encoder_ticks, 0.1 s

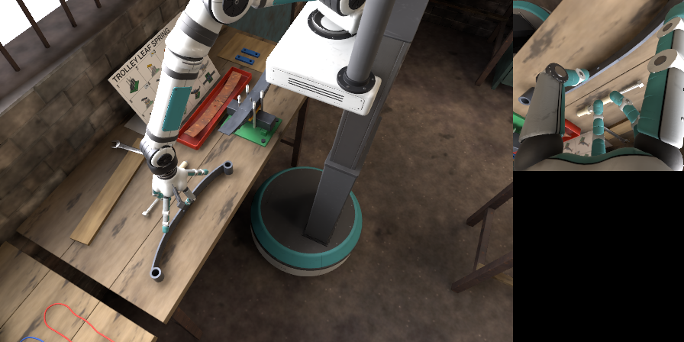R joints -62 66 85 0 28 63, 324 504 962, 0 0 -100, 100 -1 0, 46, tips 0 -37 147, 111 -36 131, 17 23 147, -17 22 147, -111 -36 131. Torso joints 980. Base. Camera -129 848 1923, 24 -47 -85, -89 -45 0
1339,2804,3016,2047,2371,2764,46,0,-37,147,111,-36,131,17,23,147,-17,22,147,-111,-36,131,980,0,0,2048

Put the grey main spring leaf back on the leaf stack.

1339,2842,2990,2048,2357,2763,37,0,-29,147,113,-37,129,15,20,146,-15,20,146,-113,-37,130,980,0,0,2048
